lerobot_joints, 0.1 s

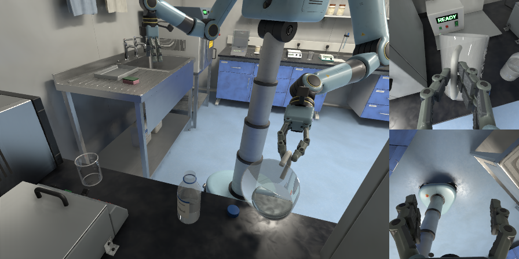R joints 29 0 86 0 -115 0, 515 -241 340, 0 0 -100, 0 -100 0, 104. L joints -17 26 99 -28 -42 -122, 430 496 248, 71 49 -51, 50 -86 -13, 11. Torso joints 744. Camera 845 735 557, -44 -74 -51, -87 49 4
{"right_j1.pos": 29.4, "right_j2.pos": 0.0, "right_j3.pos": 85.6, "right_j4.pos": -0.1, "right_j5.pos": -115.1, "right_j6.pos": 0.0, "right_grip.pos": 100, "left_j1.pos": -17.0, "left_j2.pos": 26.0, "left_j3.pos": 98.6, "left_j4.pos": -28.4, "left_j5.pos": -41.8, "left_j6.pos": -121.6, "left_grip.pos": 11, "t1.pos": 743.6}

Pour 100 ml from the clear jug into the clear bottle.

{"right_j1.pos": 29.5, "right_j2.pos": 0.1, "right_j3.pos": 85.6, "right_j4.pos": 0.1, "right_j5.pos": -115.1, "right_j6.pos": 0.0, "right_grip.pos": 100, "left_j1.pos": -11.5, "left_j2.pos": 19.1, "left_j3.pos": 104.1, "left_j4.pos": -22.8, "left_j5.pos": -55.3, "left_j6.pos": -136.0, "left_grip.pos": 0, "t1.pos": 743.6}
